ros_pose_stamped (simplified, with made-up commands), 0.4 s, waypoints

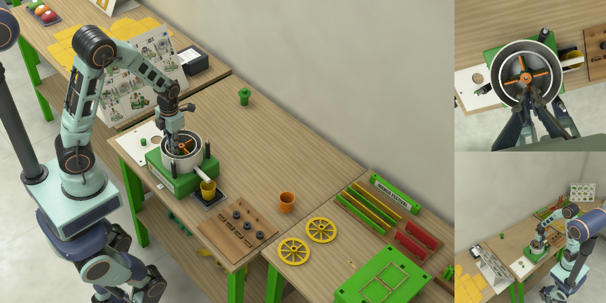R 377 1 944, 0 0 -100, 0 -100 0, 4. Base. Camera -288 -1111 2264, 44 53 -72, 77 -64 0
pose: {position: {x: 0.3770, y: 0.0007, z: 0.9439}, orientation: {x: -1.000, y: 0.000, z: 0.000, w: 0.002}}
gripper: {position: 0.0036}
base: {forward: 0.0000, left: 0.0000, turn_left: 0.000}

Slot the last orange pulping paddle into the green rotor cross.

pose: {position: {x: 0.3770, y: 0.0007, z: 0.9319}, orientation: {x: -1.000, y: 0.000, z: 0.000, w: 0.002}}
gripper: {position: 0.0000}
base: {forward: -0.0005, left: 0.0003, turn_left: 0.000}
